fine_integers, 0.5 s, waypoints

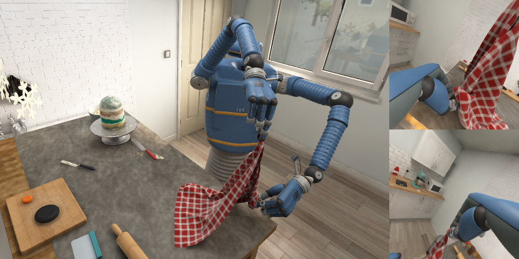R 841 -19 490, 39 0 -92, 92 0 39, 0, tips 27 62 199, 30 86 201, 11 72 101, -19 69 90. L 811 25 96, -16 -84 -51, -98 18 1, 0, tips 18 -62 197, 31 -83 199, 11 -70 108, -18 -67 96. Camera 1649 -243 960, -86 -3 -50, -6 100 5
84135,-1928,49025,19998,20020,4059,0,2660,6161,19948,3041,8597,20098,1112,7221,10106,-1853,6925,8999,81060,2526,9607,14240,-17031,8021,0,1802,-6192,19654,3088,-8349,19945,1080,-7031,10784,-1845,-6692,9568

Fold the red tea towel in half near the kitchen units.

83242,-1095,49335,20158,20066,3929,0,2857,9134,18833,3485,5886,19044,1124,7192,10140,-1851,6934,9002,81178,3832,10179,14255,-16923,8049,1943,2677,-4262,19779,2748,-10649,19940,1087,-6960,12000,-1843,-6473,10681
